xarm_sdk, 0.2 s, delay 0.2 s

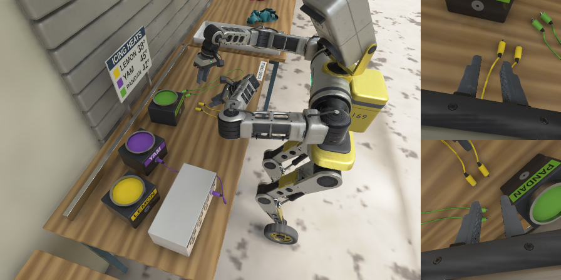R 550 -58 1000, 21 14 -97, 40 89 22, 27. L 483 -14 921, 75 0 -66, 1 -100 0, 27. Base. Camera 258 795 1662, 18 -61 -77, -96 -28 0
right.set_servo_cartesian([550.4, -58.4, 1000.0, 167.4, 7.3, 154.2])
right.set_gripper_position(206)
left.set_servo_cartesian([483.5, -14.2, 921.1, 179.9, -48.4, 0.5])
left.set_gripper_position(212)
base.move(0.0, 0.0, 0.0)

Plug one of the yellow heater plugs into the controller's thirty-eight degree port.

right.set_servo_cartesian([581.5, -66.2, 982.5, 179.6, 8.2, 175.9])
left.set_servo_cartesian([480.0, -35.7, 908.6, 179.9, -49.1, -2.8])
base.move(-0.1, 0.0, 0.0)
